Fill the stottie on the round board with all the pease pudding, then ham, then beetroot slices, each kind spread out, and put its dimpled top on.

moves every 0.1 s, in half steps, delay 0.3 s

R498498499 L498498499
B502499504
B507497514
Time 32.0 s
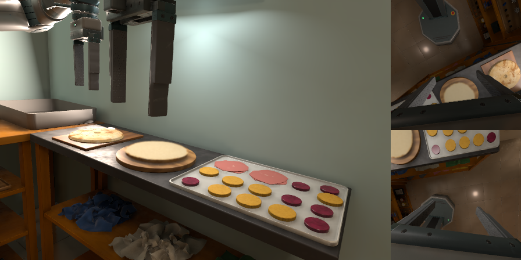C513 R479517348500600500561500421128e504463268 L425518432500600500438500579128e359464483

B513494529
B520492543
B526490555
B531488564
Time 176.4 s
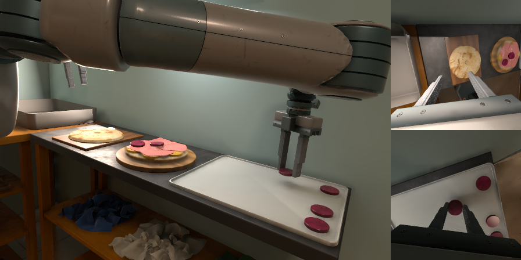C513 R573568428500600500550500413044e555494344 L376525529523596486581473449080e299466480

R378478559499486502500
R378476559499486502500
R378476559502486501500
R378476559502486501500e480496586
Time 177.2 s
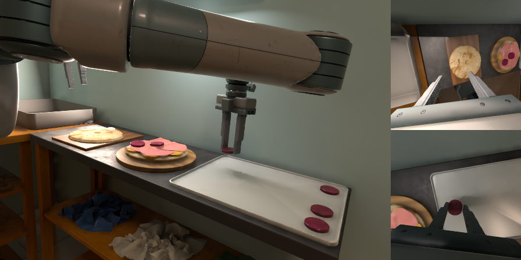C513 R532561448500600500563500422044e552494365 L376526529523596486581473449080e299466480

R378494559500486500500
R376496558502486501500
R378496559502486501500
R378498559502486501500e439498599
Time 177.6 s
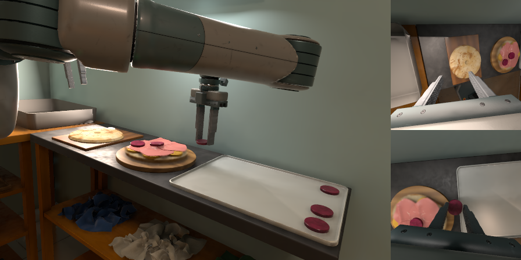C513 R511559459500600500568500427044e547494382 L376526529523596486581473449080e299467480

R378498559500486500500e431496600
R381500558500488500500e427500596
R391512551500488500500
R407524544502490501500
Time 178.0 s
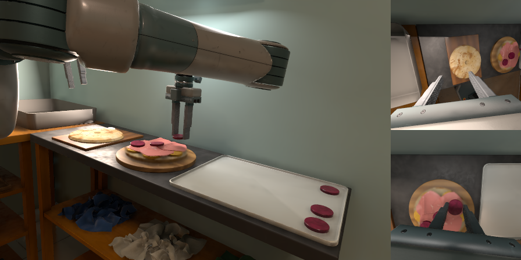C513 R493558468500600500573500432044e538494399 L376526529523596486581473449080e299467479

R440538527
R472540513
R495530502
R501514498502500501508
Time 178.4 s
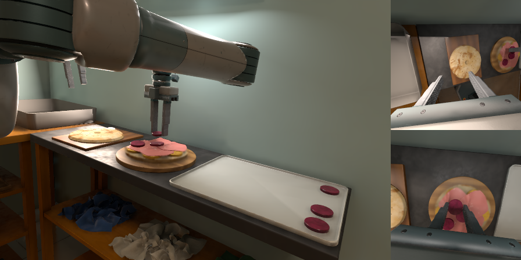C513 R471560479500600499579499438044e525495414 L376526529523596486581473449080e299466479

hold
hold
hold
hold
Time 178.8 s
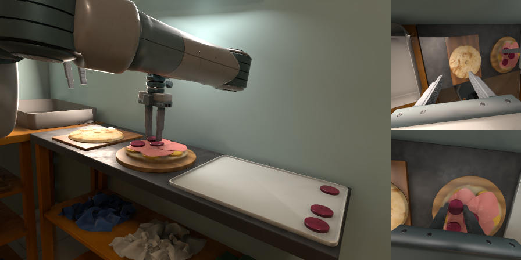C513 R467566481500600500579500439052e523498416 L376526529523596486581473449080e299466479

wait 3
R502500496
R503500495
hold
hold
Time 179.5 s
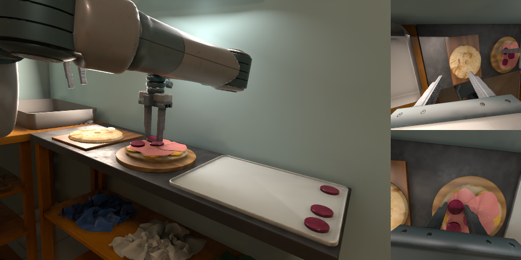C513 R467566481500600500580500439052e523498416 L376526529523596486581473449080e299466479

R501498498
hold
R501494498
R504472495
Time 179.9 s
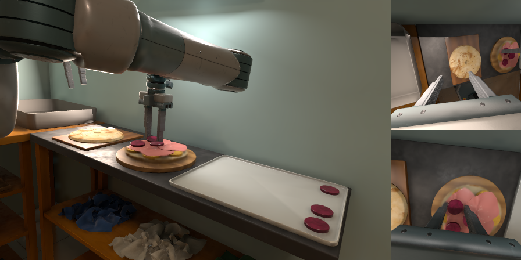C513 R467566480500600500580500439052e523499416 L376526529523596486581473449080e299466479

R512450488
R542448465500506500500
R574464438500512500500
R599484419499518502500
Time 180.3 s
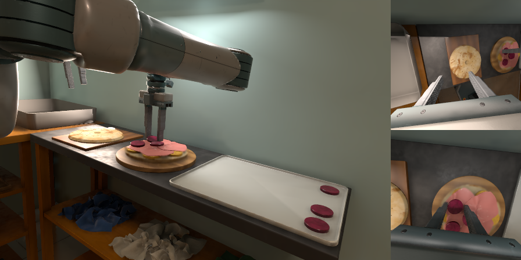C513 R467565480500600500580500439052e523498416 L376526529523596486581473449080e299466479

R607496412499518502505
R608500410497518501500
R605500411498518499504
R607498412498520499500
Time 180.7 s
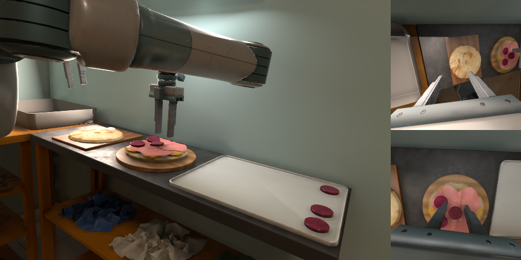C513 R480558470500600501575501434056e532494406 L376526529523596485581473449080e299466479

R607498412498520499500
R608500410500518500500e546492382
R605504411500518500500e542490382
R605506411500518500500
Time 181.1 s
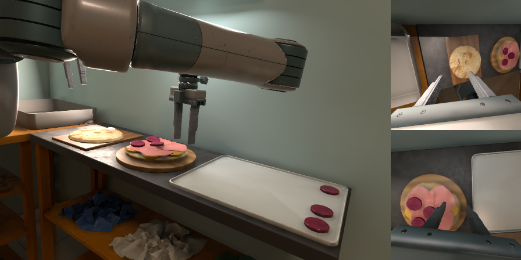C513 R499559456500600500567501426061e544495387 L376526529523596486581473449080e299466479

R605510411498518499500
R606510414498518499500
R606514414498518499500
R605516413500520500500
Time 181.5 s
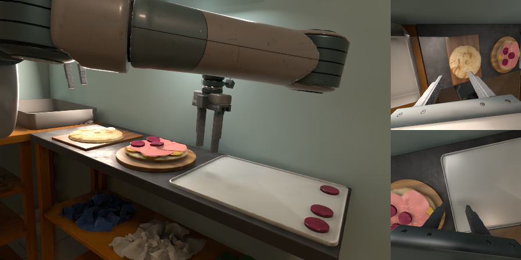C513 R517560440499600501559501419061e552493365 L376526529523596486581473449080e299467480

R605516411500520500500
R605516411501520498500e499488402
R605518413499518497500e495486409
R605516413499518497500
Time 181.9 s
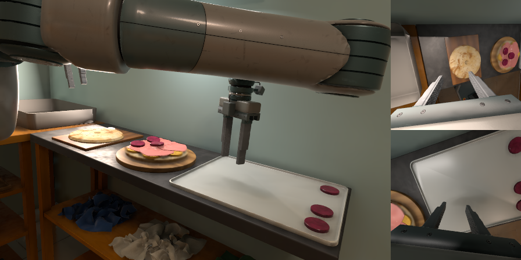C513 R533562428499600500551500414061e555493345 L376525529523596486581473449080e299467479

R605516413498518499500
R605516413500518500500
R606516414500518500500
R605516413501518498500
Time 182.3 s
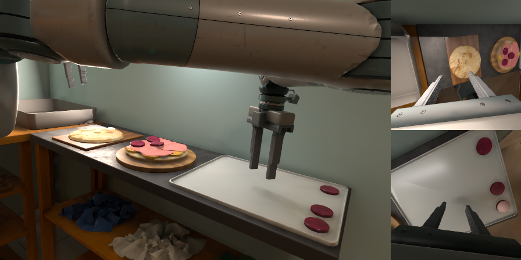C513 R554566411500600500539500408061e555491327 L376525529523596486581473449080e299466480

R601514416499518497500
R587512427499516497500
R567508444498512499500
R539504466
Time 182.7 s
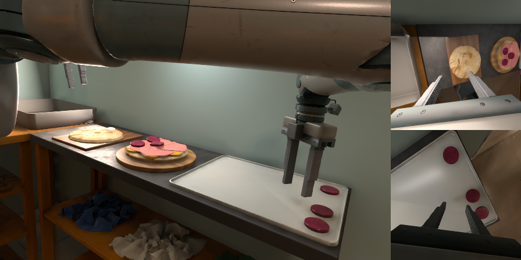C513 R572569396499600500529501404061e552489315 L376525529523596486581473449080e299466480

hold
R503498495501500498500
hold
hold
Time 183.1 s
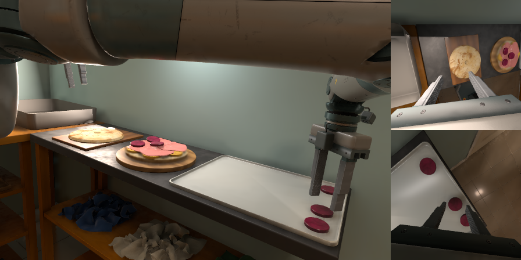C513 R583571387499600500523500403061e551488310 L376525529523596486581473449080e299466480

R496512503
R496526505
R496534505
R496530503
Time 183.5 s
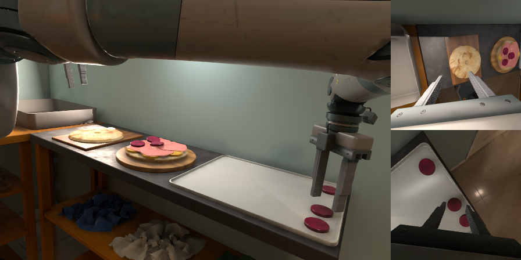C513 R584571387500600500523500403061e551488309 L376525529523596486581473449080e299466480

R497520501
hold
hold
hold
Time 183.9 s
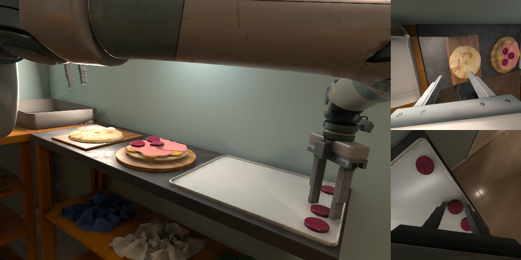C513 R584577388500600500523500403061e551489311 L376525529523596486581473449080e299466480

R496496498500500500484
hold
hold
R498498499
R498496499
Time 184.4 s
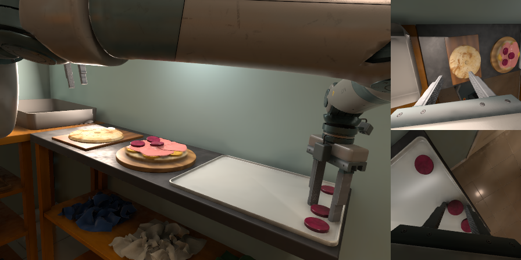C513 R584577388500600500523500403053e551489311 L376525529523596486581473449080e299466480

R498482499
R498468499
R498458499
R498460499
R498472499
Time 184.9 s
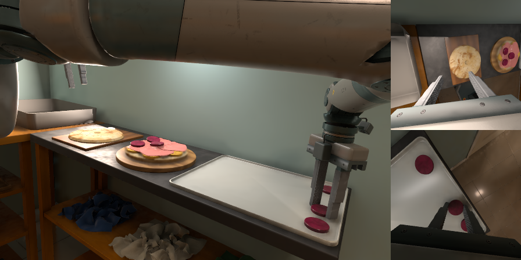C513 R583576388500600500523500403046e551489311 L376525529523596486581473449080e299466480

hold
hold
hold
hold
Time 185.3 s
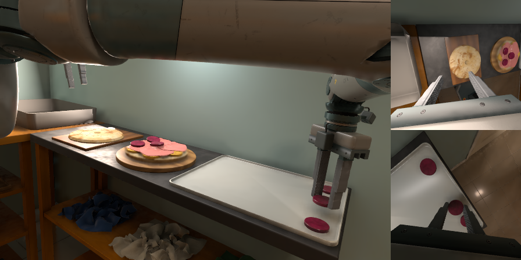C513 R584571388500600500523500403046e551488310 L376525529523596486581473449080e299466480

hold
R496496500
hold
R496496500
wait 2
R474492512
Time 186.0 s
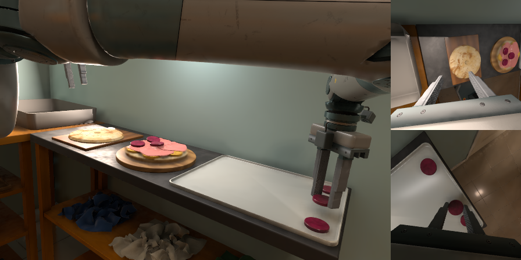C513 R583570388500600500523500403046e551488310 L376525529523596486581473449080e299466480

R448490526500498500500
R415484543500496500500
R397482552500496500500
R384480559500494500500
R381482562500494500500
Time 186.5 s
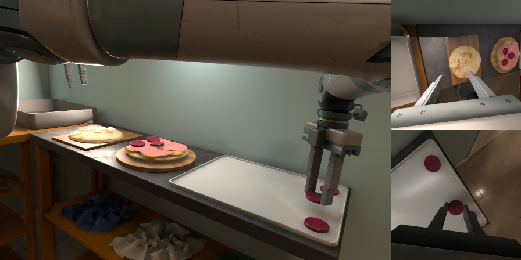C513 R578570390500600500523500403046e551488310 L376525529523596486581473449080e299466480

R381480562500494500500
R381480562500494500500e513508564 Le505504503
R381480562501494503500
R381480562501494503500
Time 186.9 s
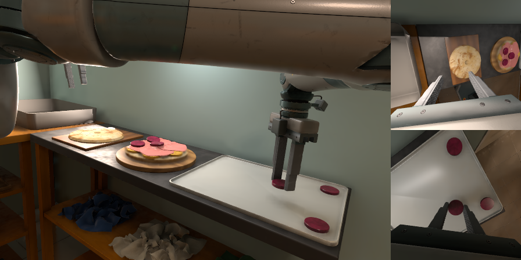C513 R562567399500600500526500403046e552489315 L376525529523596486581473449080e299466480

R379480561499494502500
R379480561500494500500
R379480561500494500500
R381482562502494501500e499508608
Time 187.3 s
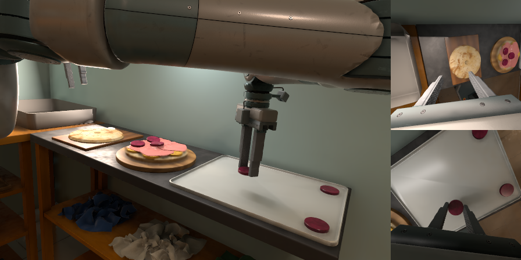C513 R542564410500600500529500404046e554491326 L376525529523596486581473449080e299467480

R381482562501494503500e492506618
R381482562501494503500e488502621
R379486561499494502500
R381488562500494500500
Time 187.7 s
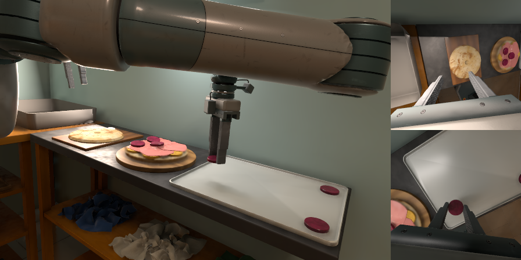C513 R519561423500600500533500406046e555493343 L376525529523596486581473449080e299467480

R381490562500494500500
R379494561502494501500
R379498561502494501500
R382502560502494501500
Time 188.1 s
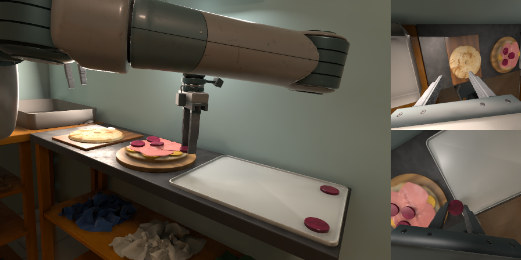C513 R501559432500600499536500407046e552494365 L376526529523596486581473449080e299467480

R393512555500494500500e441510613
R408524547
R441536529
R472542513502498501500
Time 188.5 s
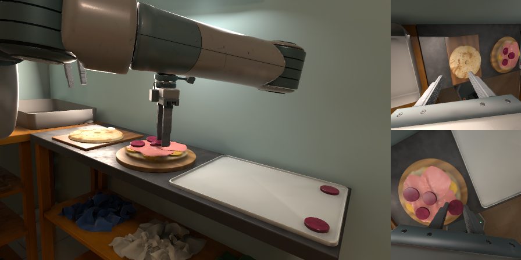C513 R478559445500600500539500408046e544496388 L376526529523596486581473449080e299467480

R493532501
R501516498502500501507
hold
hold
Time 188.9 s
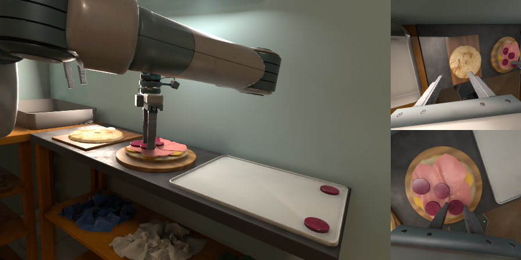C513 R468564450501600499541499409046e536499400 L375526529523596486581473449080e299467480

R499498497
hold
hold
hold
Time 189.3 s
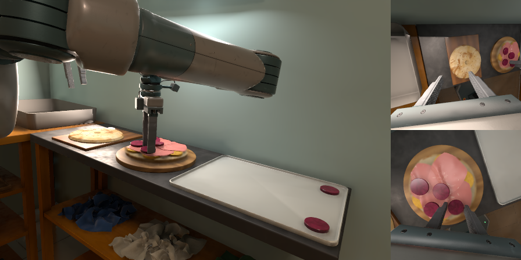C513 R468566450500600500541500409053e536500400 L376526529523596486581473449080e299467480

hold
R502498496
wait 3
R504474495
R512452490
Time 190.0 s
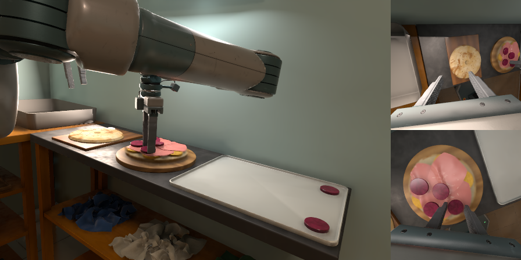C513 R468566449500600500541500409053e537500399 L376526529523596486581473449080e299467480

R539448470
R568464446500504500500
R595484428
R604494419499506502505
R606500418499506502500
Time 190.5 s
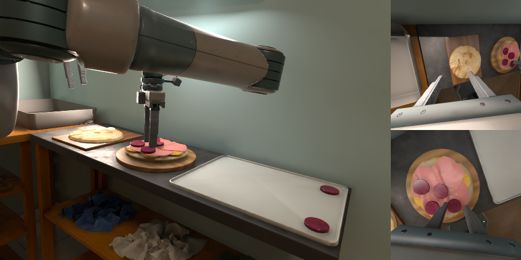C513 R469561449500600500541500409053e538497397 L376526529523596485581473449080e299467480

R606502418500506500500e545488366
R604504419498506499500e539484365
R603506421499506497504
R604510419498506499500
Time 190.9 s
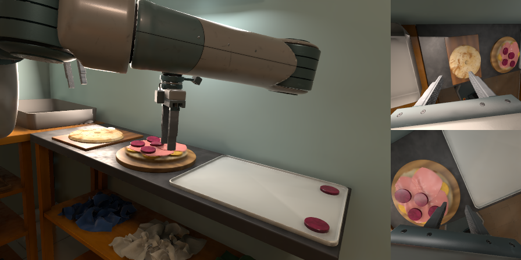C513 R487559435499600500538501407058e549495376 L376525529523596486581473449080e299467480

R606512420500506500500
R606514420500506500500
R603514421500506500500
R603514421499506497500
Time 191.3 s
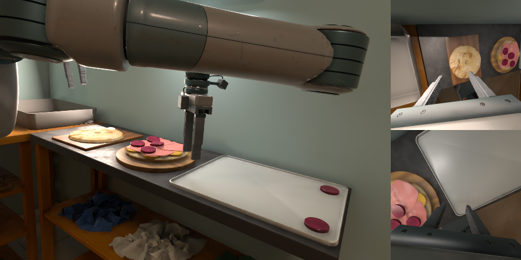C513 R505560422500600500535500406062e555493352 L376525529523596486581473449080e299467480

R601514420499506497500
R603516421499506497500
R603516421500506500500
R604516419500506500500
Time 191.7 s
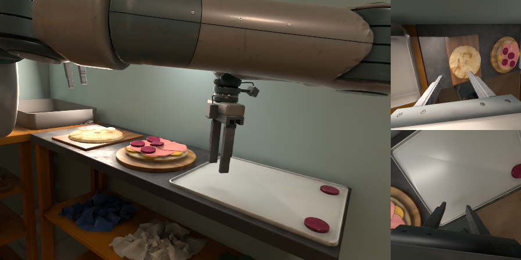C513 R521562410499600500532501405062e555491329 L376525529523596486581473449080e299467480

R604514419500506500500
R601514420501506498500
R603514421499506497500e479486439
R601514420499506497500e480490446
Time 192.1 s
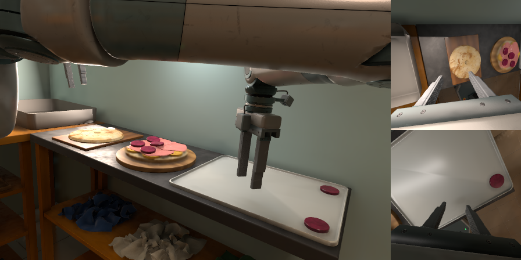C513 R541566395499600500528500404062e551488311 L376525529523596486581473449080e299467480

R599514424e482496455
R585510435501504498500
R565508449501504498500
R537504469
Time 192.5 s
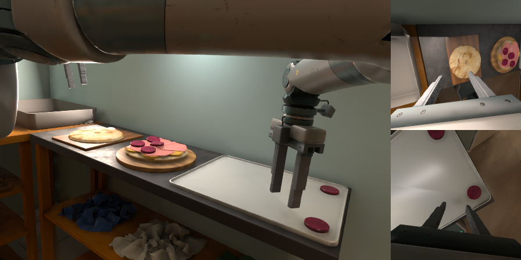C513 R559569381499600500525500403062e547485299 L376526529523596486581473449080e299467480

R516500486
R502498496498500499500
hold
hold
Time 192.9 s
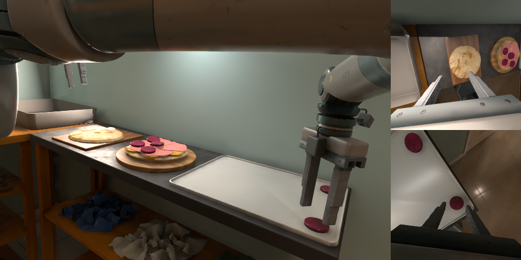C513 R572571372499600501522501403062e545484293 L376525529523596486581473449080e299467480

R499512502
R501526503
R501534503
R500532500
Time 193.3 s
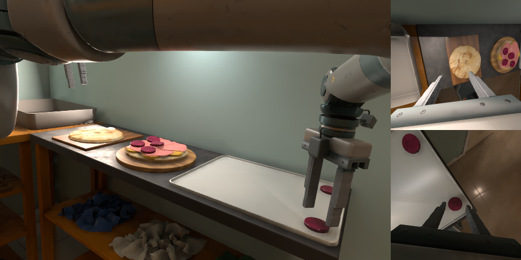C513 R573571371500600500522500402062e545484293 L376525529523596486581473449080e299467480

R498520499
hold
hold
hold
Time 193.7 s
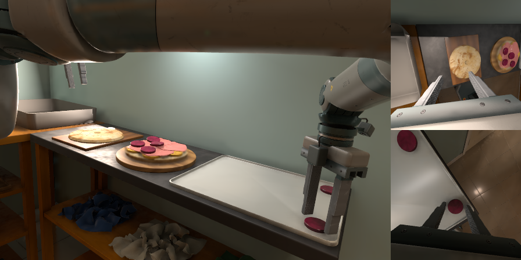C513 R573576372500600500522500403062e546484295 L376525529523596486581473449080e299467480

R496498498500500500484
hold
hold
R498498499500500500497
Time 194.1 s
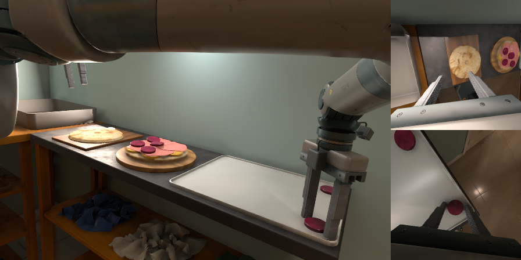C513 R573577372500600500522500402062e546485295 L376525529523596486581473449080e299467480

hold
hold
R498490499
R498476499
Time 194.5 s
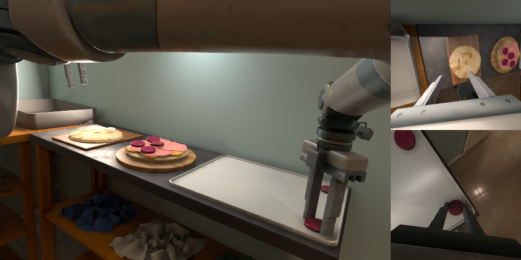C513 R573577372500600500522500402044e546485295 L376525529523596486581473449080e299467480

R498462499
R498456499
R498464499
hold
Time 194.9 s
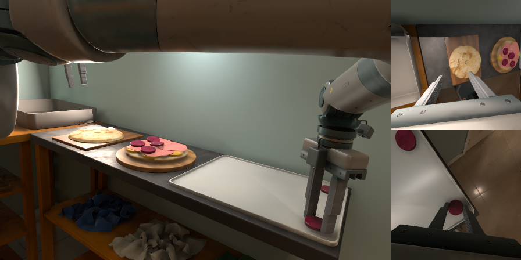C513 R573575372499600500522500403044e546484295 L376525529523596486581473449080e299467480

hold
hold
hold
hold
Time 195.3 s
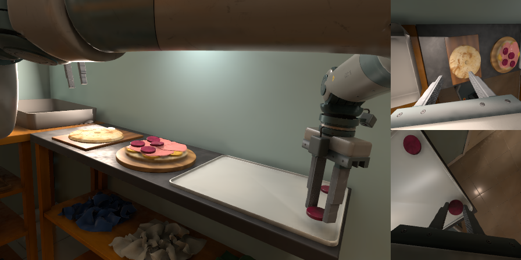C513 R573570372500600500522500403044e545484294 L376525529523596486581473449080e299467480

R496496498
R496496500
hold
hold
R496498498
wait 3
